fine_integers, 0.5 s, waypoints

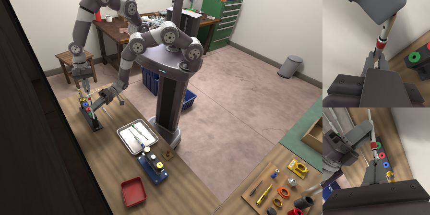R 490 -203 1006, 14 23 -96, 87 -50 1, 6. L 533 -111 953, 98 -1 -19, -18 -32 -93, 16. Base. Camera 884 521 1625, -62 -36 -70, -57 81 9
49035,-20265,100650,-25909,-15001,-3543,607,53315,-11078,95322,-16075,11597,-13346,1569,0,0,0

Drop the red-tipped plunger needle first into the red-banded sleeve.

49589,-19219,100219,-25903,-15004,-3569,0,53315,-11074,95333,-16072,11596,-13348,0,8,-10,1
